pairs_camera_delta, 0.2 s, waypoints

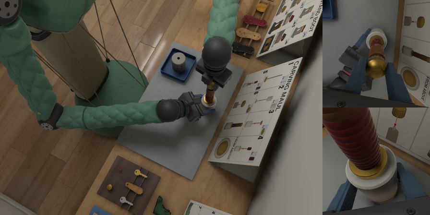R 191 -15 1236, 79 -13 60, 40 84 -35, 59. L 178 -82 1066, 8 36 93, 77 58 -29, 31. Camera 1213, -8 -36 -93

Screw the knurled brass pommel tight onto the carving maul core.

R: position x=+0 y=-1 z=+1 rotation rx=+0.1 ry=+0.0 rz=-0.1 grip=-10 | L: position x=+0 y=+1 z=+3 grip=-31
